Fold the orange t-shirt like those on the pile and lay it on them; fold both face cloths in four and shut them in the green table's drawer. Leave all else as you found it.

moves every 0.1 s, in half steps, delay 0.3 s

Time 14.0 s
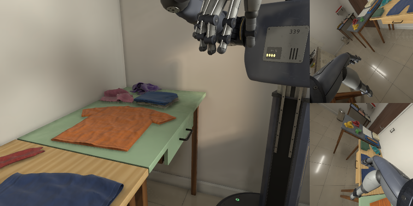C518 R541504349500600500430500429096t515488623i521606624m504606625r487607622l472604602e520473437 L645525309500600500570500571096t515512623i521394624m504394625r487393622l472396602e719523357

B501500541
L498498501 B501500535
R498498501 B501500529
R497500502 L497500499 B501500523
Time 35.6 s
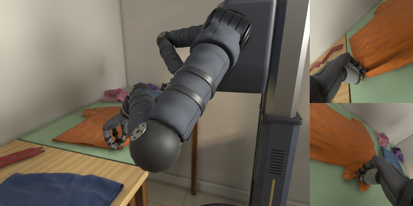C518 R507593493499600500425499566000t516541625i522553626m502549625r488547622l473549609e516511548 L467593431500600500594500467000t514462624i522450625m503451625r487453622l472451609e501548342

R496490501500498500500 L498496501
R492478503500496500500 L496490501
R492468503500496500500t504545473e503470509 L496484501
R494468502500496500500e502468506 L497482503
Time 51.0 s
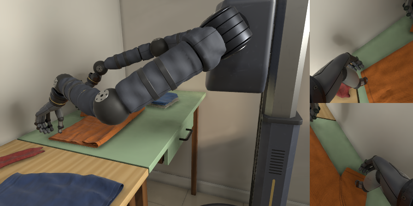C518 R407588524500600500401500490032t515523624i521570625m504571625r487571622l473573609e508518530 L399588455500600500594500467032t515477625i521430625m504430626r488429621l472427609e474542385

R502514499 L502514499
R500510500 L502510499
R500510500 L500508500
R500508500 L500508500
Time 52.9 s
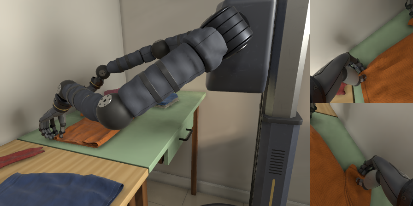C518 R410593524499600500401499490015t515532624i521562625m504561625r487561622l473562609e509520533 L402593454500600500594500467011t514466624i521441626m504440625r488439622l472438609e476545383

R505504502t500502501i500495500m500496501r500495500l500494500 Lt500495500i500507498m500506500r500505500l501506500
Rt500503501i500495500m500496501r500495500l500494500 Lt500493500m500506500r500505500l501506500
Rt500505500i500494500m500495500r500495500l500494500 Lt500496499i500504499m500506499r500505500
Rt500506500i500494500m500494500r500495500 L499506498t501487496i499508498m500503498r500505500
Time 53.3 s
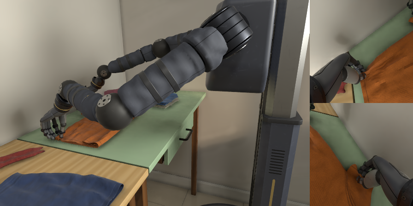C518 R411593524499600499401499490006t515536624i521558625m504557625r487555622l472556609e510519535 L403593454500600500594500467001t515462625i521447626m504446626r488445622l472445609e476545382

Rt500508499i500493498m500494499 Lt503471487i498517493m501508495
Rt500505498i499495498m500499499 Lt506457476i497525488m501512493
Rt502522492i498487495m500495497 Lt507454473i496527487m502513493
Rt505537482i497480491m501491495
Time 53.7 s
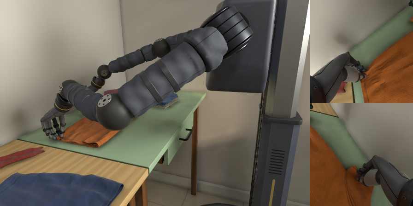C518 R412593524499600499401499490000t515538625i521554627m504552626r487549622l472549610e510519535 L403593454500600500594500467000t514462626i522448626m503449626r488451622l473451609e476545382

Rt507547473i497474487m501488494 Li496527486
hold
Ri496475487m500488493
R500504500 L499502498
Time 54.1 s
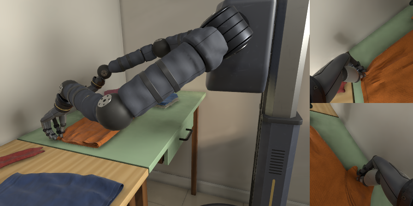C518 R412593524499600499401499490000t514538625i521551626m504550625r487547622l472548609e510519535 L403593454500600500594500467000t514460625i522448626m501450625r488453622l473451609e476545382

R504490499500502500500e500478511 L501496497
R508476499500506500500 L501488497
R511466500500508500500 L504480499
R512464498500508500500 L504478499501500502500
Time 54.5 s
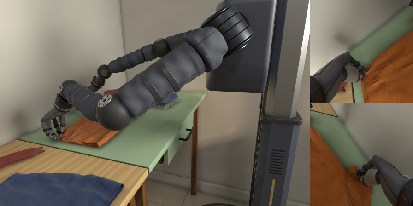C518 R412593524499600499400499490000t516539625i522551626m508551626r487547622l472548609e511519536 L403593454500600500594500467000t514459625i522448626m502450625r488453622l473451609e476545382

R514466497501508504500 L506484498501500504500
R519472493500510506500 L509488497502500506500
R523474494500510506500 L511490496503500508500
R525474493498510507500 L509488497503500508500
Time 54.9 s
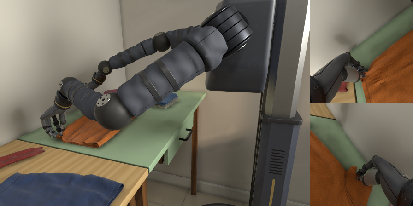C518 R414587524499600500400499495000t516539625i522551626m508551626r487547622l472548609e511510540 L404590453500600500594500467000t514459625i522448626m502450625r488453622l473451609e476544381

R525474493498510507500 L509490497503500508500
R521478493500510506500e516482522 L509492497502500506500
R511486496e512496515 L506494498
Re505504507
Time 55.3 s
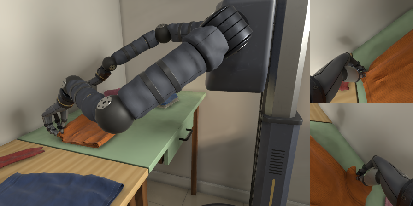C518 R418581523494600500400494502000t516539625i522551626m508551626r487547622l472548609e514501546 L406587453495600502594505467000t514459625i522448626m502450625r488453622l473451609e477545377

hold
R500502500
hold
hold
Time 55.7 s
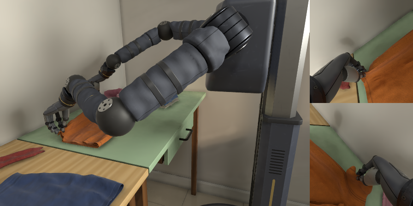C518 R421577522491600501401491507000t516539625i522551626m508551626r487547622l472548609e517499550 L407586452492600503594508467000t514459625i522448626m502450625r488453622l473451609e478545375

R517492494499508504500 L508498497502500506500
R534484488501516508500 L513494495503500509500
R541478485502520512500 L517492494503500509500
R541478485502520512500 L517490494504500511500
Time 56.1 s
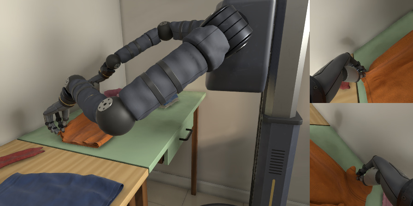C518 R421577522491600501401491508000t516539625i522551626m508551626r487547622l472548609e517499549 L407586452492600503594509467000t514459625i522448626m502450625r488453622l473451609e478545375

R538482487501518510500e514490514 L517494494504498511500t507456474
R536484487501518510500e510496511 L515496495503500509500
R538492487503516509500e507504508 L514498493503500509500
R538504487504516511500 L515500495504500511500
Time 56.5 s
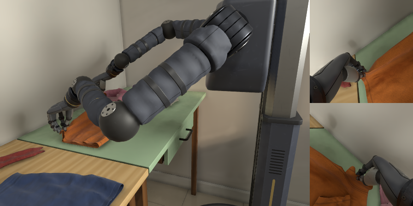C518 R430573519482598504404482522000t516539625i522551626m508551626r487547622l472548609e521497555 L410584451484598506593517467000t514459625i522449626m502450625r488453622l473451609e481547371

R536508487507516513500 L515504495505500513500
R536508487507514513500 L515506495505500513500
R535510485506514511500 L515506495505500513500
R536508487504514511500 L515504495505500513500
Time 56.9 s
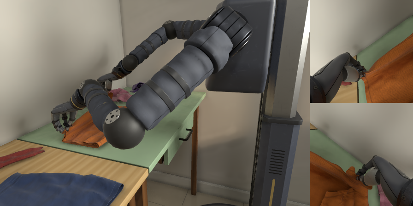C518 R437572516475596509409473533000t516539625i522551626m508551626r487547622l472548609e523498557 L413584450476597509591526468000t514458625i522449626m501450626r488453622l473451609e484549366

R535508485505514513500e490516489 L515504495505500513500e512506492
R534510488507516513500e486516484 L515506495505500513500e518508485
R531518487506514511500e485522482 L515508495504500511500
R531530487505512509500 L513512495503500509500
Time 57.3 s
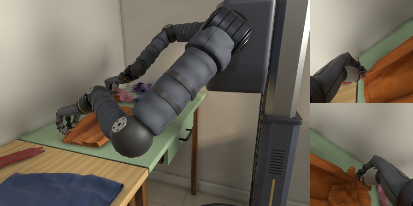C518 R445573513467593516416463541000t516539625i522551626m508551626r487547622l472548609e523502556 L416585449466593512588536469000t514458625i522449626m501450626r488453622l473451609e488552363

R532534489507512508500 L513512495503500509500
R532534489507512508500 L513512495503500509500
R530534489505510509500 L513512495503500509500
R530534487505510507500 L515512495503500509500
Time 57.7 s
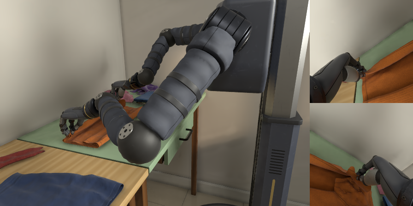C518 R452578511461589524424455547000t516539625i522551626m508551626r487547622l472548609e520507553 L419587448458590515585544470000t514458625i522449626m501450626r488453622l473451609e493555360

R531534487506512506500 L515512495504500511500
R530532487507512508500e490538472 L511510496503500509500
R517520494e493520481 L508506497502500506500
R506506498501502502500e498506494
